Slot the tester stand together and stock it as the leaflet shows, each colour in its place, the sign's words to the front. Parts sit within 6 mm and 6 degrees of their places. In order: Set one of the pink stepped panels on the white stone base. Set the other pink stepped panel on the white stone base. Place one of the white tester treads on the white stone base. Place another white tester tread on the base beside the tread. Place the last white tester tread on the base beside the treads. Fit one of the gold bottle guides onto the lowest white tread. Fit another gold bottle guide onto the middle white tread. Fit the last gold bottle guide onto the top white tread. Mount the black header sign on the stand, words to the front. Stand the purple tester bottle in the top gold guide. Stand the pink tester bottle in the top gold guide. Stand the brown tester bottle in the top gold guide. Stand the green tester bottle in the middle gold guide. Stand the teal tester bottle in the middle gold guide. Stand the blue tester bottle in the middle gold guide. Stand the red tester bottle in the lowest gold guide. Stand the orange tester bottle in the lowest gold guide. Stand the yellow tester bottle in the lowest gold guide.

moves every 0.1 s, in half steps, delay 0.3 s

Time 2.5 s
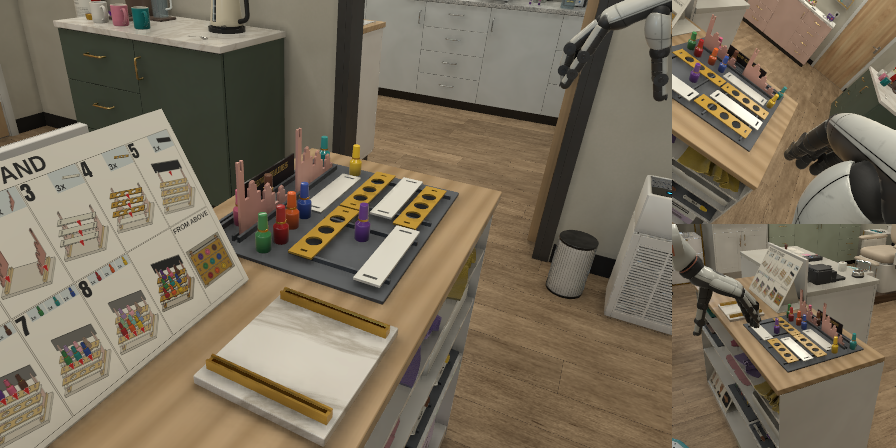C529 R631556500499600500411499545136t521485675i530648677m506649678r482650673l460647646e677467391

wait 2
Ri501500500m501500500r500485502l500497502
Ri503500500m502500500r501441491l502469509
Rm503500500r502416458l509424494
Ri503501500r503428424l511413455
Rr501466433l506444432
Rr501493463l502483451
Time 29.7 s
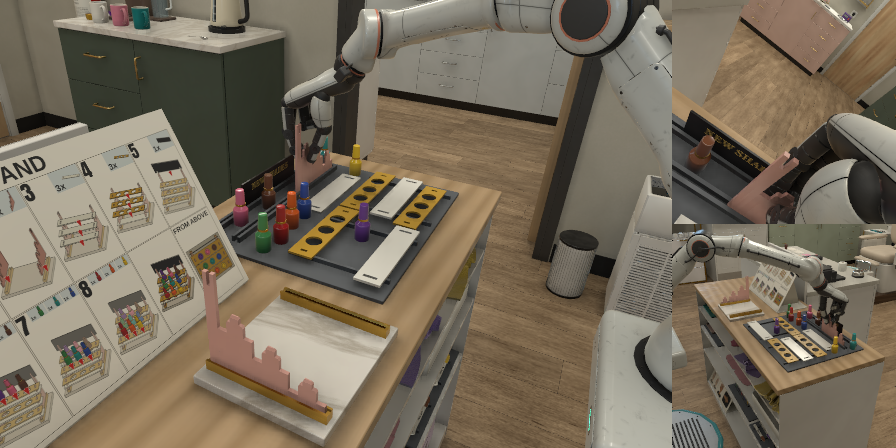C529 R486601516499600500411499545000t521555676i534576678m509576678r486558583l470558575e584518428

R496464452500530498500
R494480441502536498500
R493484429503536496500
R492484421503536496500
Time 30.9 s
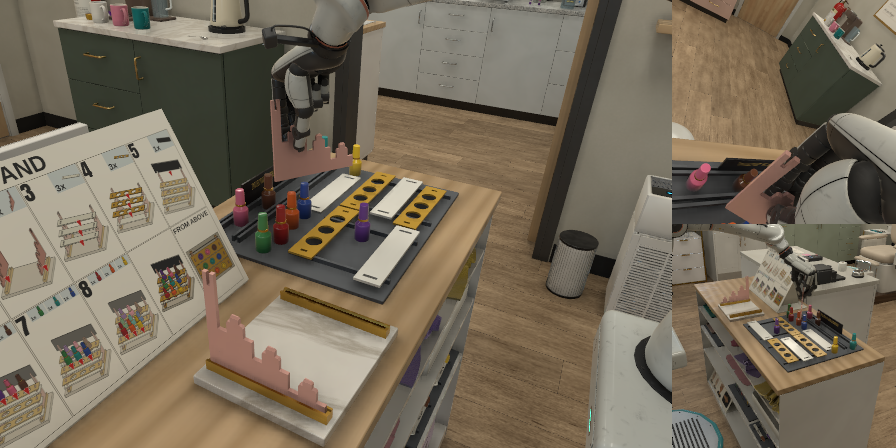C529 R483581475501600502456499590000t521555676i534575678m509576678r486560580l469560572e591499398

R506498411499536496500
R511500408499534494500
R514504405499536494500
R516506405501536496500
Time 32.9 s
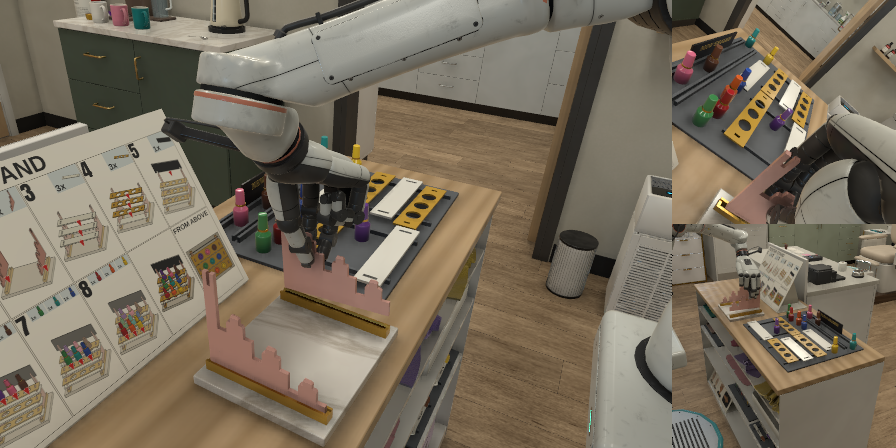C529 R493597407507600500547497588000t521555676i534575678m509576678r486560580l469560572e576504377

R505498503
hold
hold
hold
R502500502502504500500
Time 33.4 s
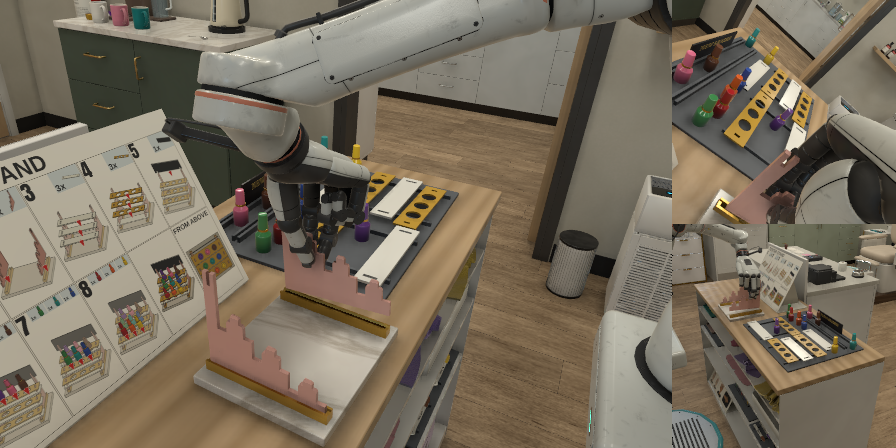C529 R494597408507600500547497588000t521556676i533576678m509576678r485561579l469560572e577504377

R501502504504506501500
hold
R502502500
R504506501
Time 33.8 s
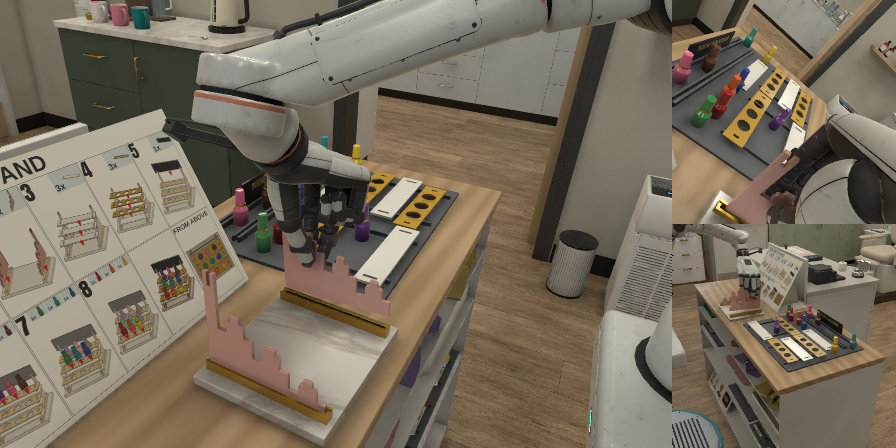C529 R494597408507600501549496587000t521556676i533576678m509576678r485561579l469560572e576504377

R504508501
R504508501
R502508500
R502510502
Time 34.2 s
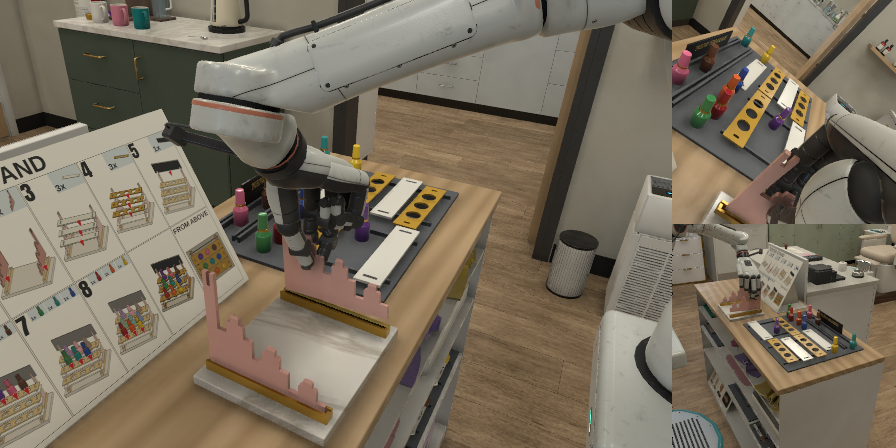C529 R494599408507600501549495587000t521556676i533576678m509576678r485561579l469560572e575505377

R502510502
R500506502
R500502502500500502500
R502502500501500504500
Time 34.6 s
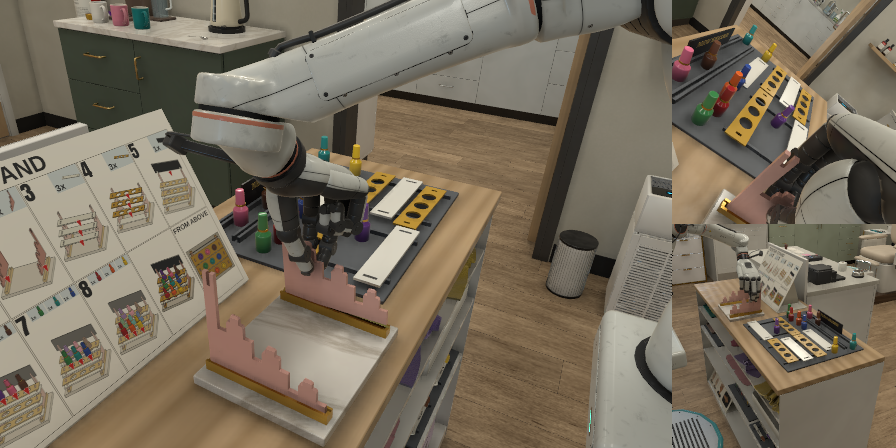C529 R493601408507600502549495587000t521556676i533576678m509576678r485561579l469560572e575505377

R506504499503500507500
R507504497503500507500
R507504497503500505500
R506504499503500505500
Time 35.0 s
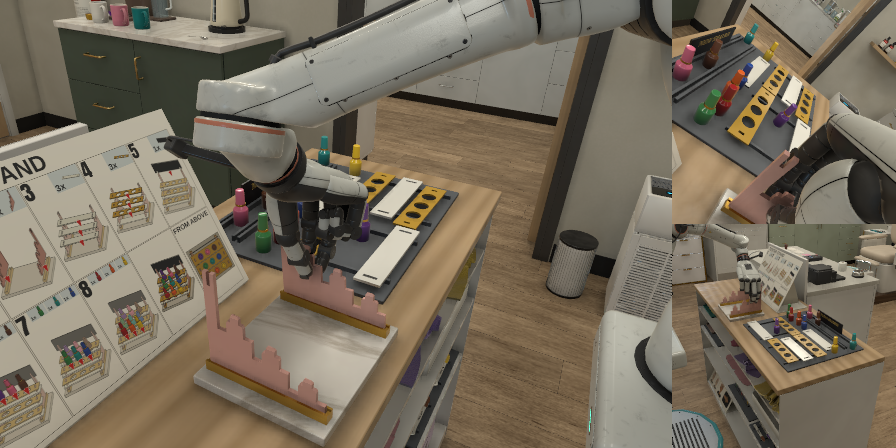C529 R493603408505600502550496587000t521556676i533576678m509576678r485561579l469560572e574505377

R506502499
hold
hold
Rt503517494i498490496m499492496
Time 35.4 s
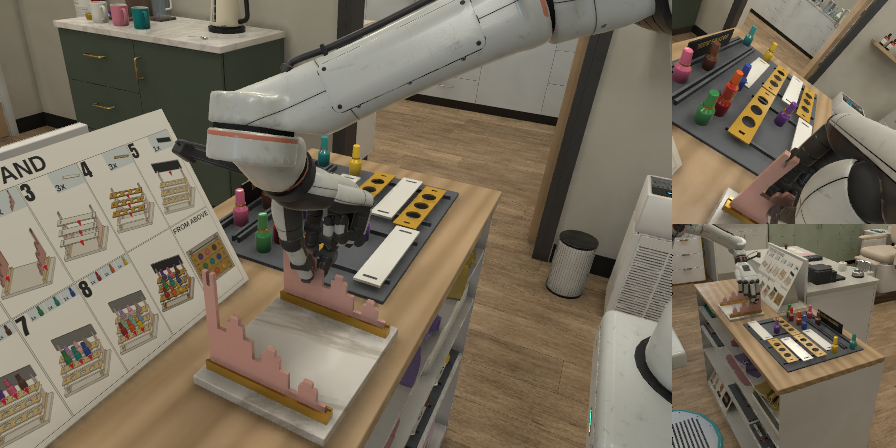C529 R494604408501600504550495587000t521556676i533576678m509576678r485561579l469560572e576504376

Rt501506498i499496499m500497499
Rt500499500i500501500m500501500
Rt500499500
R504500501t500499500i500502500m500502500
Rt500498500i500502500m500502500
Rt500494500i500509501m500507500r500499502l500499502
Rt500493500i500508500r501496504
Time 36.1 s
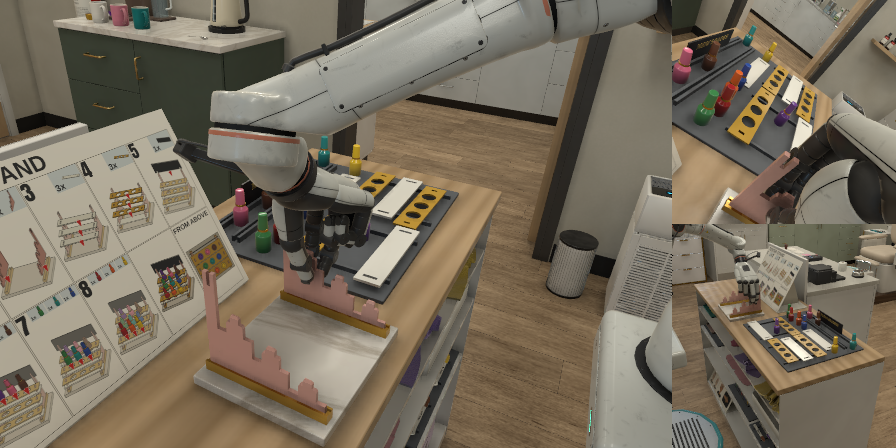C529 R494604408501600504550495587003t521553676i533577678m509578678r485561579l469560572e577504376

Rt500496500i500505499r500497509l501497507
Ri500501499r500499506l502496506
R502492500r500500504l501498507
R502466500r500500503l501499506
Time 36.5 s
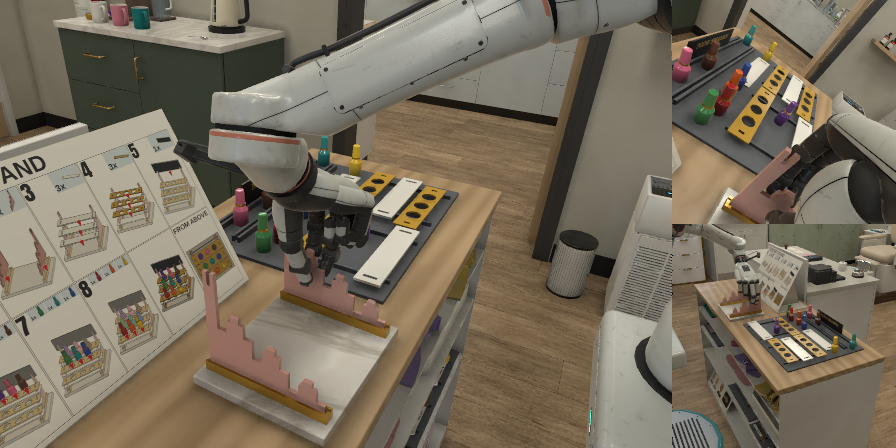C529 R494604408501600504550496587014t521548676i533584679m509584678r486559581l468559574e577504376

R504438503t500497500i500504500m500504500r500500503l500501504
R514426509500498502500t500492500i500509500m500509500r500500503l501500503
R523432515500492500500t500486500i500514500m500514500r500500503
R527458518500480500500t501486500i500514500m500514500r500500503
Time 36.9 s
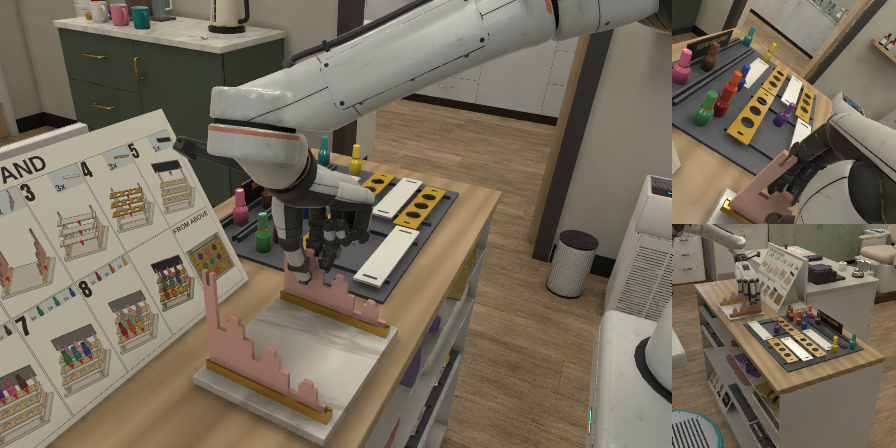C529 R494601408501600504550496587017t521547676i533585678m509585678r486557588l469556582e578503376

R525486518500470500500
R527502518500466500500
R528508520500464500500r500500501
R532514523502464500500
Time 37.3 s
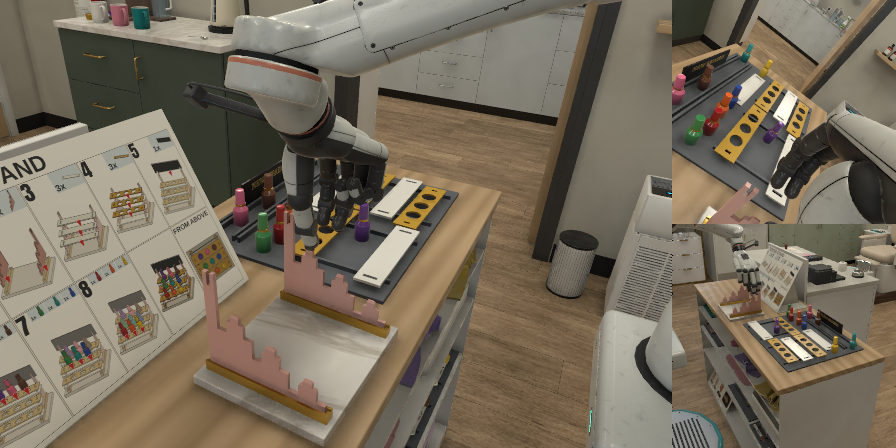C529 R497588410500600504543496590042t521535676i533598678m509598678r486557592l470555585e587498377

R535518526502464500500
R535522528500464500500
R535522530500466500500
R533522529500466500500
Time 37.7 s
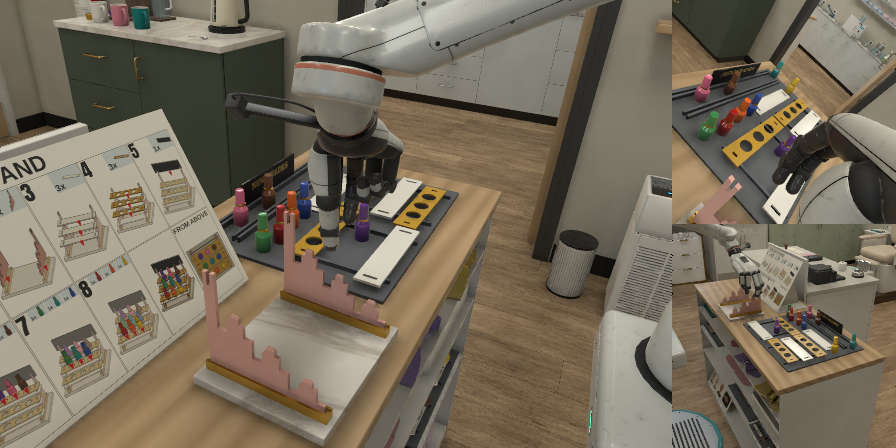C529 R503590415499600504516496599051t522530676i533603678m509603678r486557594l470555585e600493378

R529520529500466500500
R527520528500464500500
R523518527500466502500
R522518529502466502500
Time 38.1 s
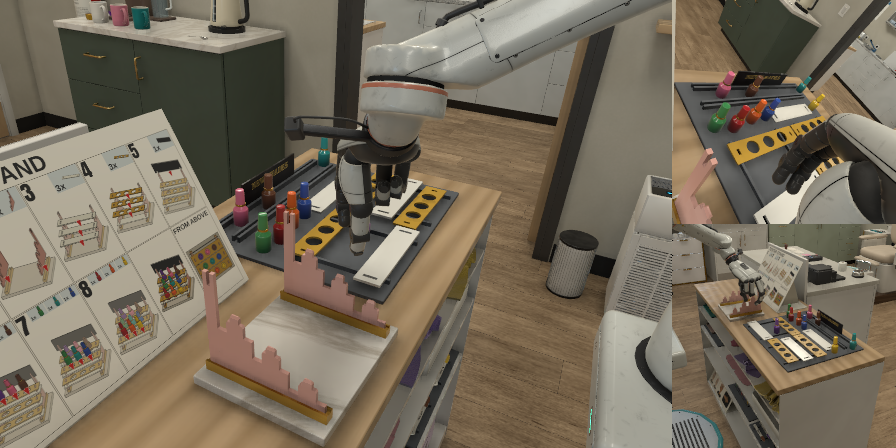C529 R510595421499600504489496599051t522530676i533603678m509603678r486557594l470555585e613490379

R522518529502466500500
R522520529500464500500
R522520531500464502500
R522520533500466502500
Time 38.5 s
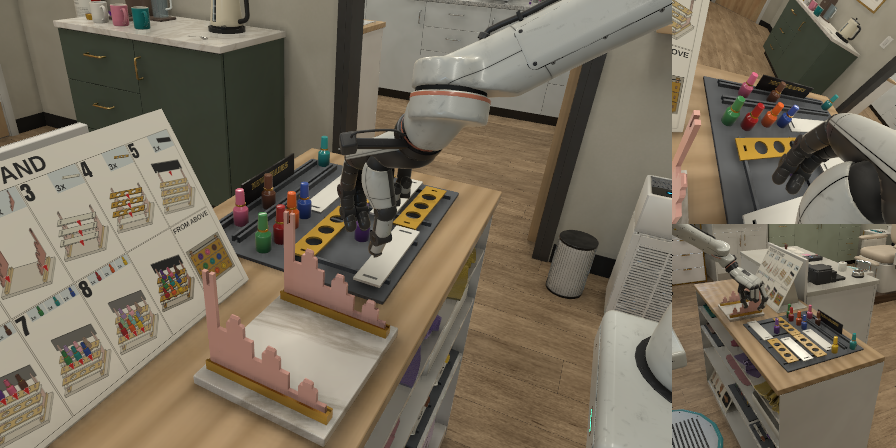C529 R515600427498600503463496593051t522530676i533603678m509603678r486557594l470555585e622489378

R520520531500468500500
R517518528500470500500
R515514524500474502500
R514512521500478502500
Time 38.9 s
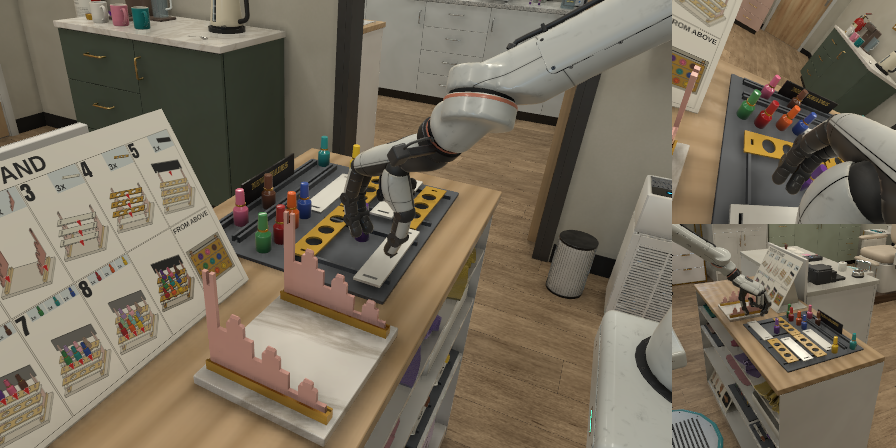C529 R519605434497600502439497579051t522530676i533603678m509603678r486557594l470555585e627489377

R513510517500482502500
R509508514500486500500
R509508514500486500500
R509508514500486500500
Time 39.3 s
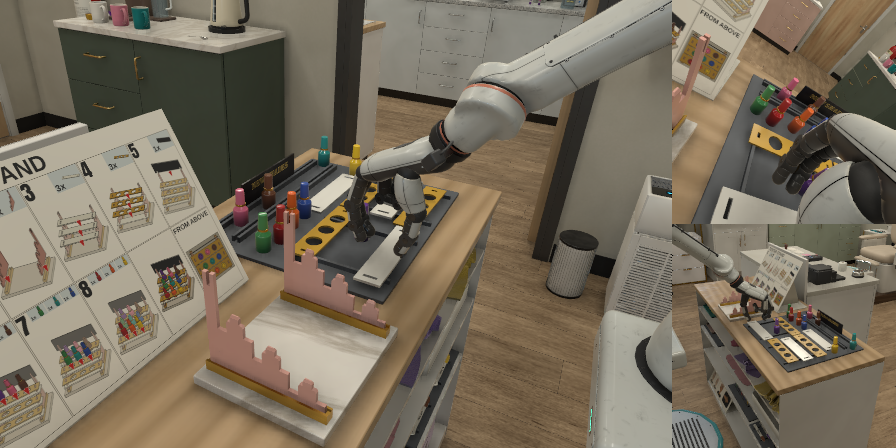C529 R522609439497600502423497564051t522530676i533603678m509603678r486557594l470555585e627489377

R509508514500486500500
R507506514500486502500
R509508514500486502500
R510508512500486500500
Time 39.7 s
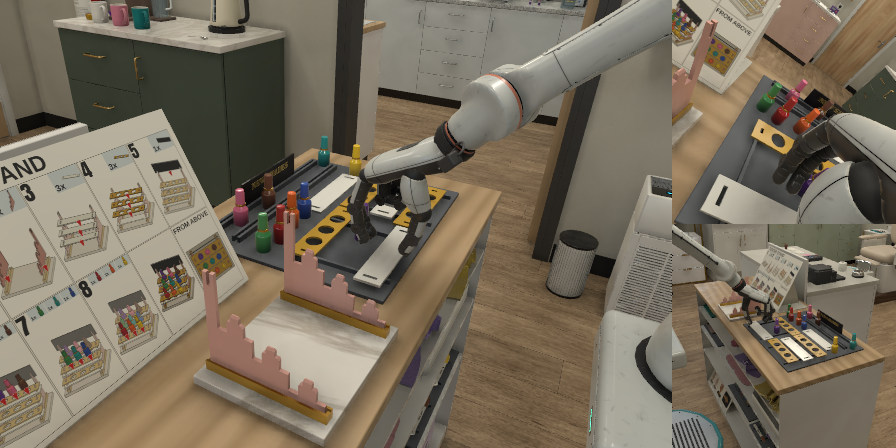C529 R524611442497600501417497555051t522530676i533603678m509603678r486557594l470555585e625489378

R505504507500490500500
hold
hold
hold
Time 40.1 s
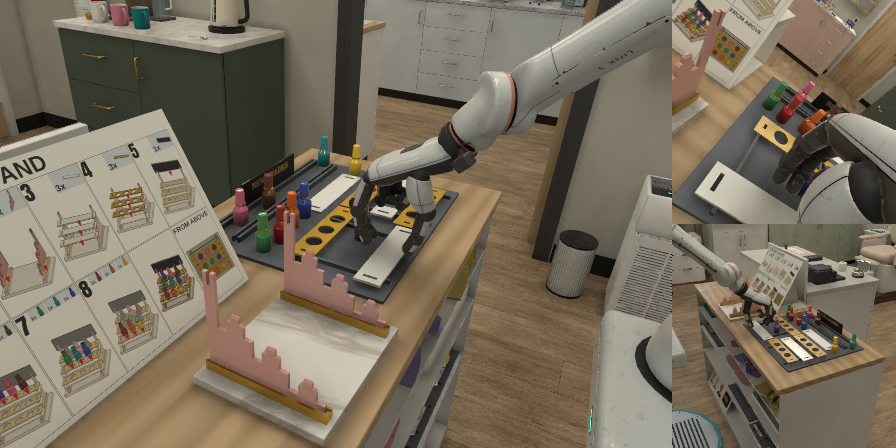C529 R526613445497600501411497546051t522530676i533603678m509603678r486557594l470555585e623489380

hold
hold
R500500498
hold
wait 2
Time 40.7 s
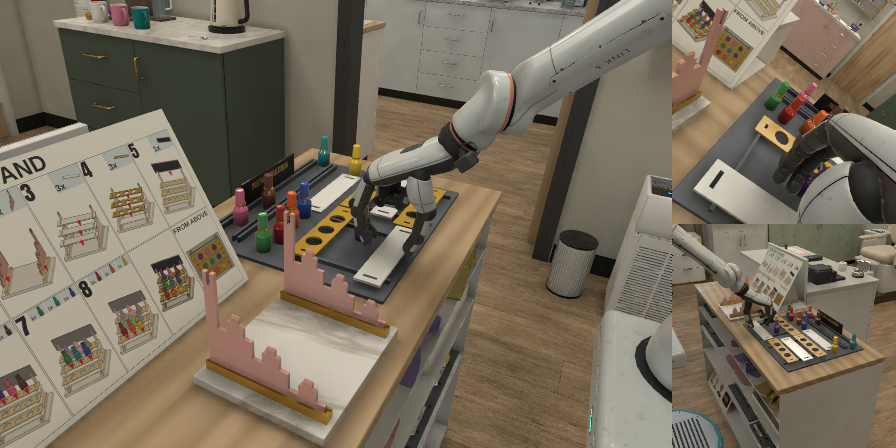C529 R526613445497600501411496545051t522530676i533603678m509603678r486557594l470555585e623489380

R500512500
R502526500
R502530500
R502524500
R502514500
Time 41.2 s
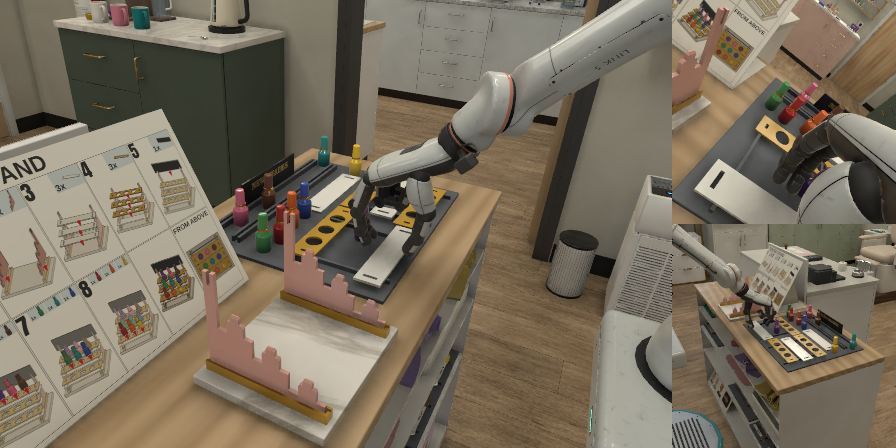C529 R526614445497600501411496545051t522530676i533603678m509603678r486557594l470555585e622489381

hold
hold
Rt500502500i500498500m500498500
Rt500508500i500492500m500495500
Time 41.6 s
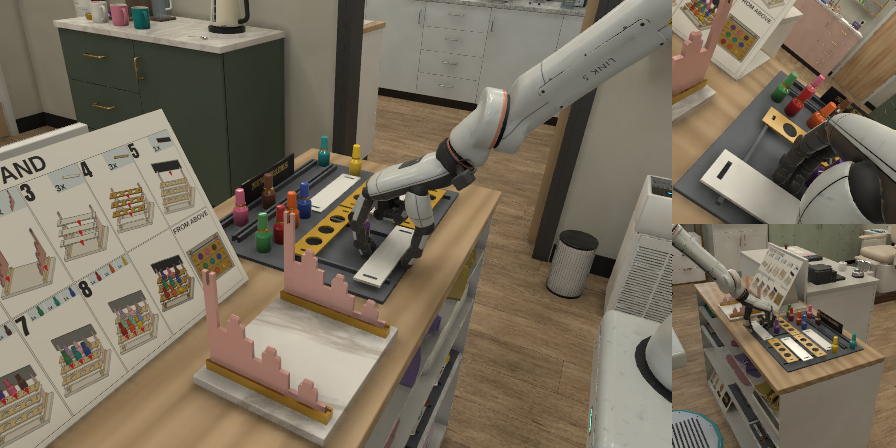C529 R526619445497600501411497545051t522530676i533602678m509603678r486557594l470555585e619490383

Rt500509500i500491500
Rt500499500i500496500m500495500
Ri500501500m500495500
Rt500503500i500499500m500499500
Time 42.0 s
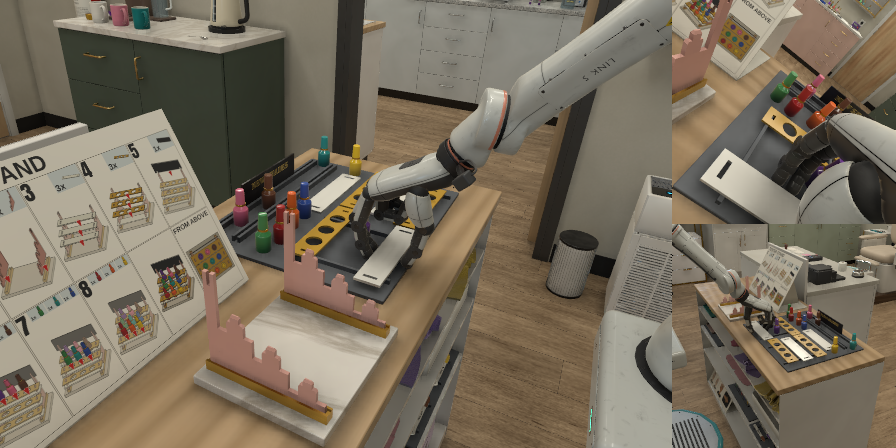C529 R526619445497600501411497545046t522531677i533598678m509599678r486557594l470555585e619490383

Rt501514498i500495499m500498499r500500498l500500498
Rt501524496i499490498m500494498r500500496l500500496
Rt502529493i499487497m499490496r500500496l501500496
Rr500500496l501501496
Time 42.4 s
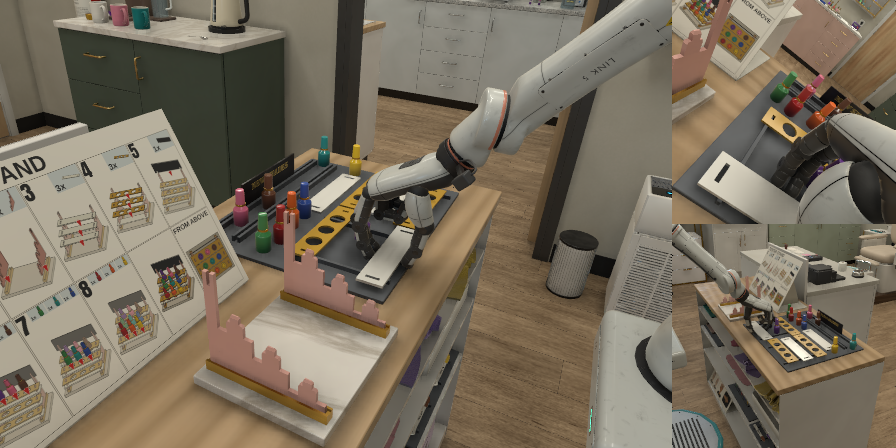C529 R526619445497600501411497545045t522530677i533597678m509597678r486557594l470555585e619490383

Rt502529493i498487497m499489496r500500496l501501496
Rt502528493r500500496
Rm500490497r500501496l500501497
R498494502i499488497r500501496l500501497
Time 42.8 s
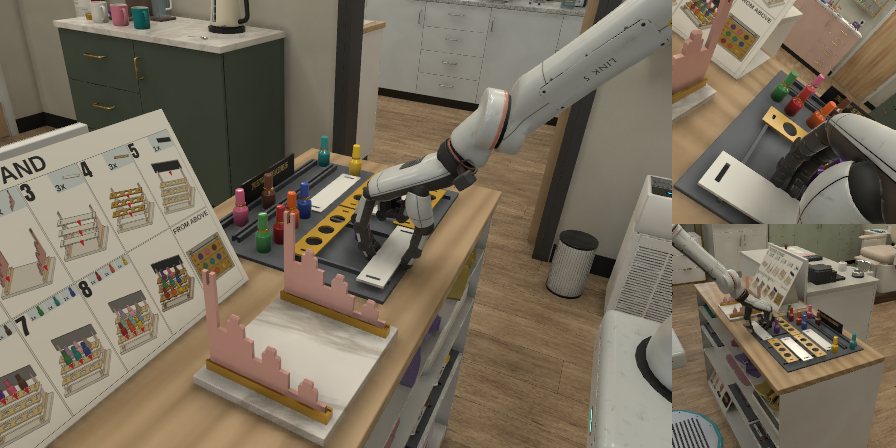C529 R526619445497600501411497545041t521533677i534595678m508596677r486557589l470556580e619490383

R498474500
R498450500r499501496l500501497
R496434491
R492422478
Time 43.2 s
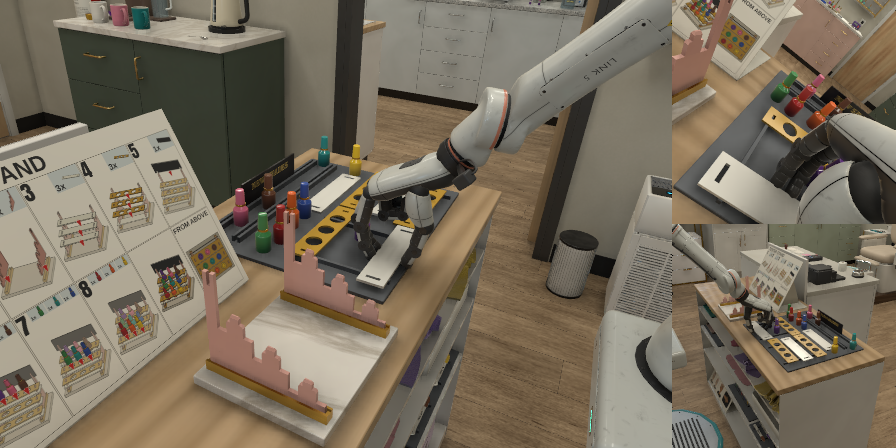C529 R526619445497600501411497545041t521533677i534595678m509596677r486558584l470557576e619490383

R486426460t503528493r500502498l500501499
R474436437500502498500
R464454417
R463476406
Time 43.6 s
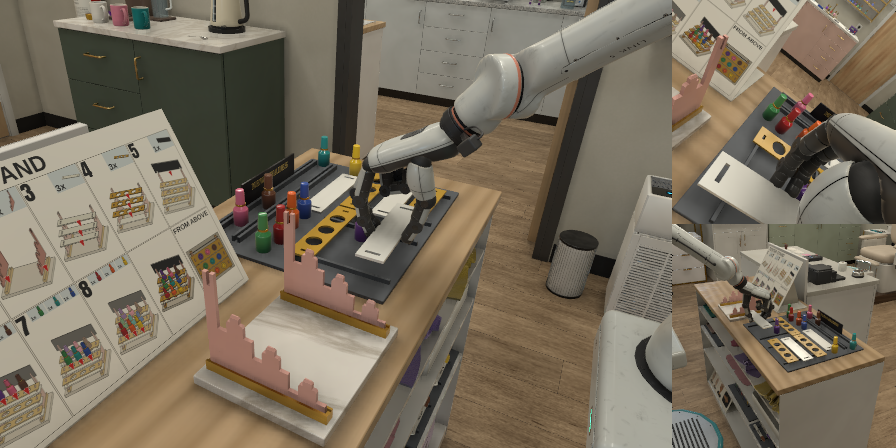C529 R524604442496600501411496545041t521533677i534595678m509596678r486558581l469558573e627489376

R460490400
R462494400
R463494394498500502500
R467494395498502502500
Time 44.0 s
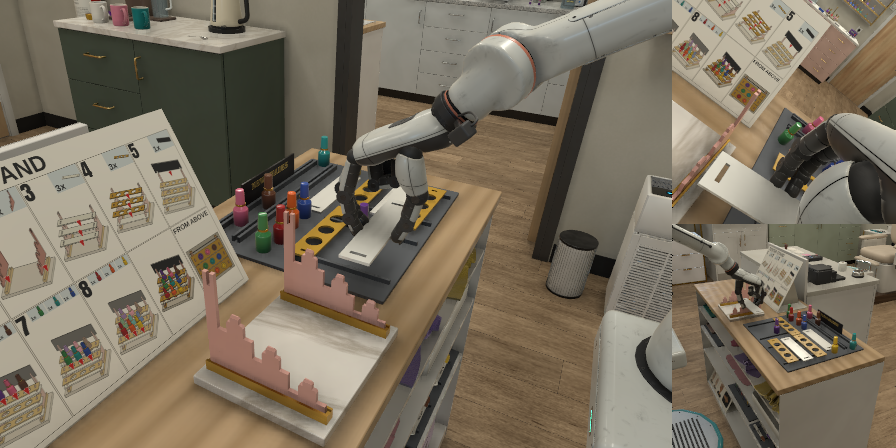C529 R517596423497600502411496546041t521533677i534595678m509596678r486560580l469559573e635490373

R471492394
R475492395
R476502399498502500500
R481522414
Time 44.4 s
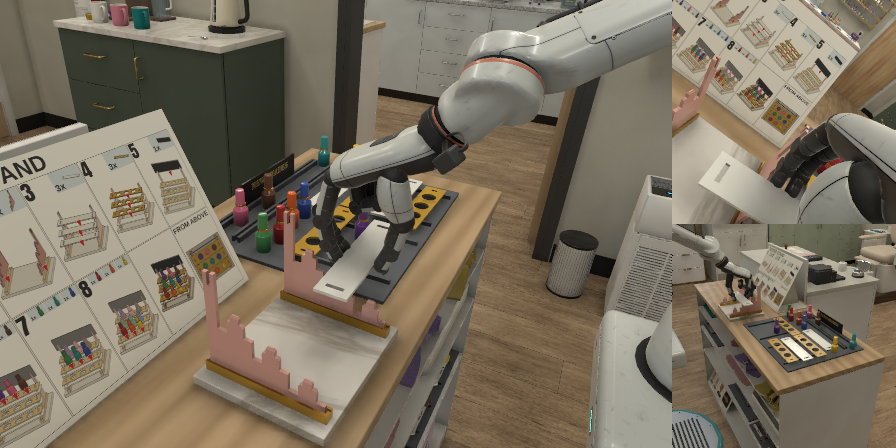C529 R509594400497600502412496547041t521533677i534595678m509596678r486560580l469559573e637490376

R485542434
R493554466
R499548487
R502524498
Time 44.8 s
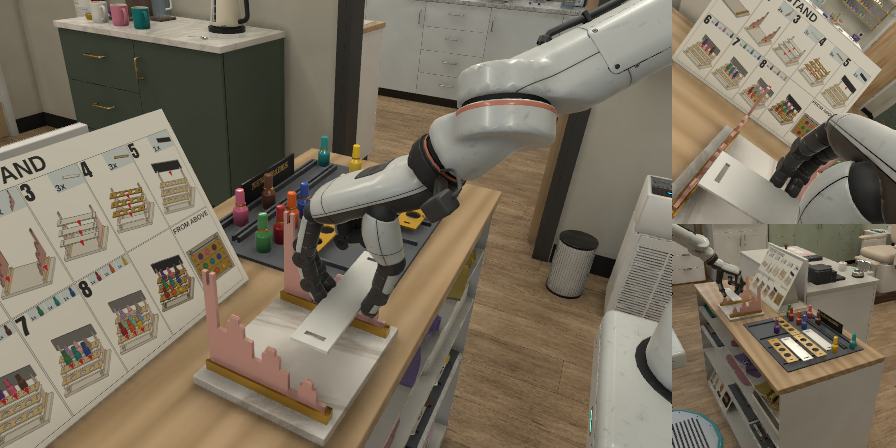C529 R505597380497600503412496548041t521533677i534595678m509596678r486560580l469559573e631489378

R504506503498500502500
R504498503
hold
Rt504528493i498487496r499501499
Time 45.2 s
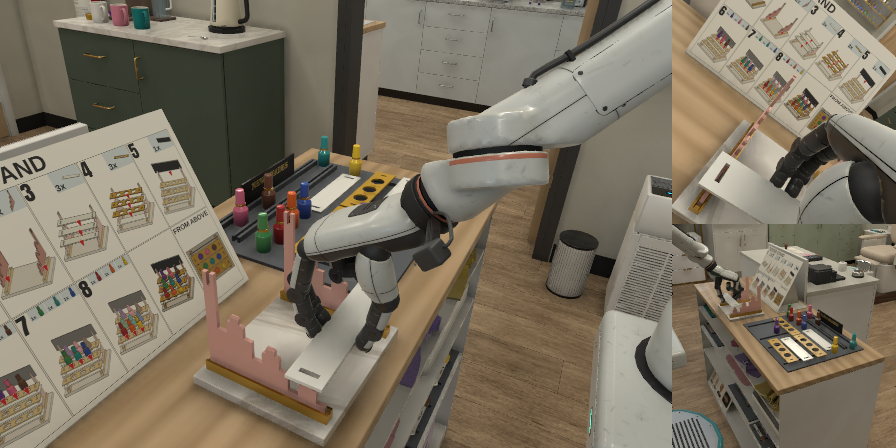C529 R504605377497600502412497548041t521533677i534595678m509596678r486560580l469559573e625489377

hold
R502498502
hold
hold
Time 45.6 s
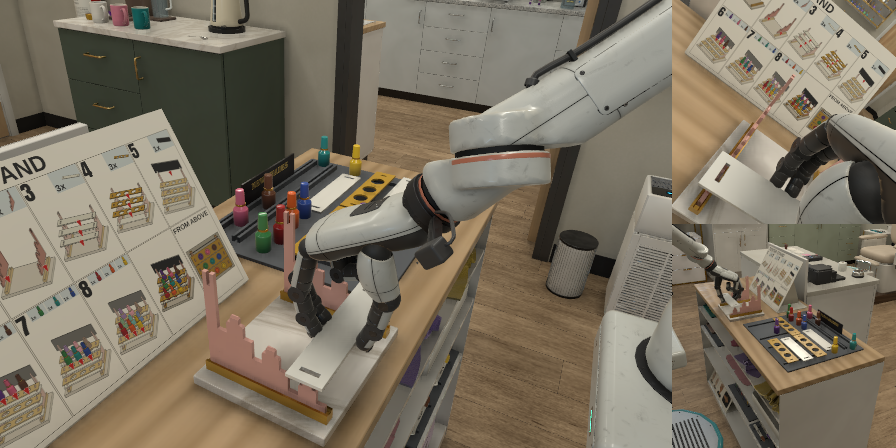C529 R504605377497600501412497548041t521533677i534595678m509596678r486560579l469559572e625489377

R500506502
R502512502
R502514502500502500500
R502512502
R502514500
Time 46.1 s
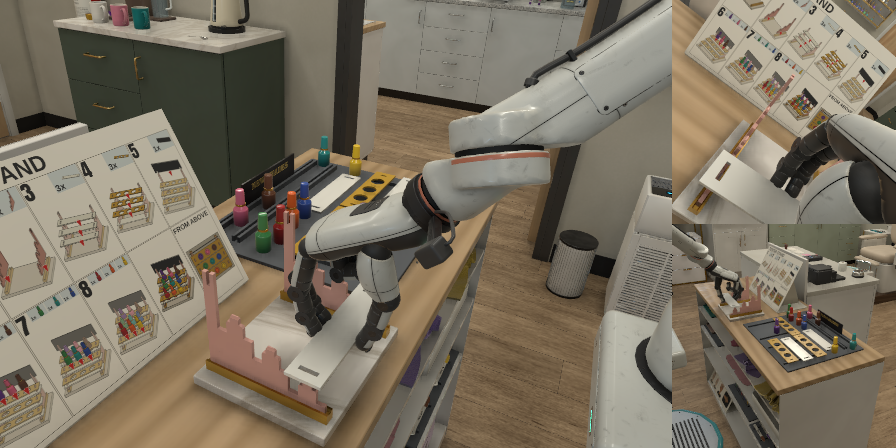C529 R504605377497600501412497548041t522533677i534595678m509596678r485561579l469559572e625489377

R502514500
R502516502
R502516502
R502518500
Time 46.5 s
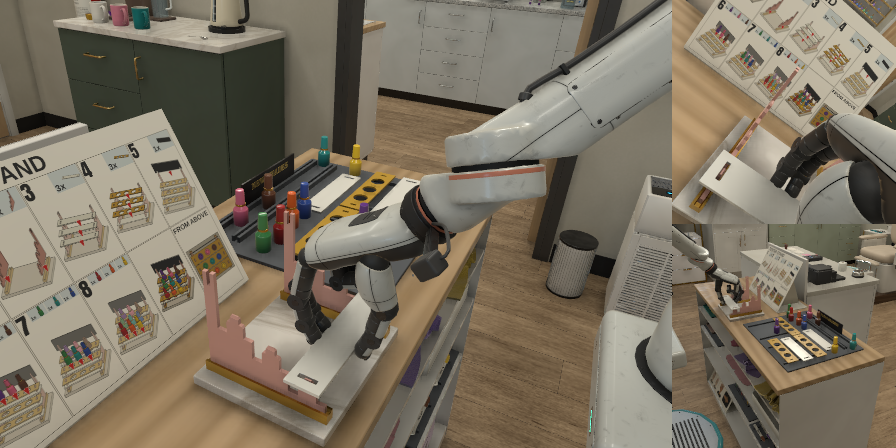C529 R504609377497600501413497548041t522533677i534595678m509596678r485561579l469559572e623489377

R502520500
R502514500
hold
R502500502
